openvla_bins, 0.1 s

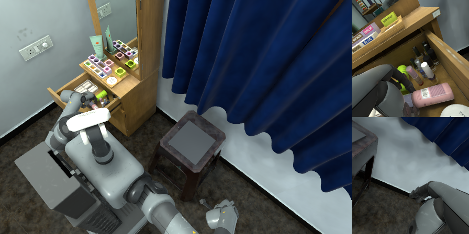R 227 478 1187, -12 50 86, 84 -41 35, 96, tips 17 -13 122, 29 106 123, 6 107 125, -18 107 121. L -556 -83 1516, -3 53 85, -47 74 -48, 13, tips 15 -26 123, 25 -66 125, 6 -44 67, -13 -41 59. Base. Camera 1365, 11 -50 -86

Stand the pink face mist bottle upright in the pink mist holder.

128 128 128 128 128 128 255 128 128 128 128 128 128 128 128 128 128 128 128 127 121 120 137 124 135 0 128 128 128 128 128 128 128 128 127 128 128 127 128 128 128
